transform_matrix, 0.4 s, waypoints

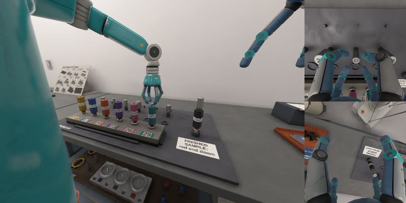R 416 45 1094, 0 0 -100, 0 100 0, 126, tips 0 -73 123, 72 0 123, 0 72 123, -72 0 123. L 446 438 933, 0 -1 -100, 97 -26 0, 38, tips 0 25 123, 26 0 124, 0 -26 123, -26 0 123. Base. Head 50 18. Camera 136 71 1080, 61 73 -30, 77 -64 0
right matrix: -1.000 0.000 -0.001 0.416 0.000 1.000 0.001 0.045 0.001 0.001 -1.000 1.094; gripper: 0.126; thumb: 0.000 -0.073 0.123; index: 0.072 0.000 0.123; middle: 0.000 0.072 0.123; ring: -0.072 0.000 0.123
left matrix: 0.261 0.965 -0.003 0.446 0.965 -0.261 -0.008 0.438 -0.008 -0.001 -1.000 0.933; gripper: 0.038; thumb: 0.000 0.025 0.123; index: 0.026 0.000 0.124; middle: 0.000 -0.026 0.123; ring: -0.026 0.000 0.123
base: 0.000 0.000 0.000
head: 0.873 0.306

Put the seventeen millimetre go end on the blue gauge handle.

right matrix: -1.000 0.000 -0.001 0.417 0.000 1.000 0.001 0.045 0.001 0.001 -1.000 1.094
left matrix: 0.254 0.967 -0.004 0.447 0.967 -0.254 -0.008 0.437 -0.009 -0.002 -1.000 0.910; gripper: 0.011; thumb: 0.000 0.013 0.122; index: 0.012 0.000 0.121; middle: 0.000 -0.013 0.121; ring: -0.012 0.000 0.121
